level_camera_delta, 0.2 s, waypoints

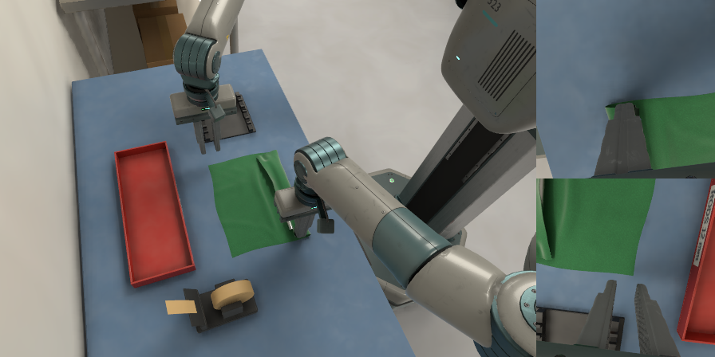R -108 684 535, 0 100 0, -95 0 -30, 24. L 108 723 335, 0 100 0, -95 0 -30, 0. Base. Camera 756, 4 84 55, 100 -5 0

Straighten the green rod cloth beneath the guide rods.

R500500500 L479507494500500500501 B500500500
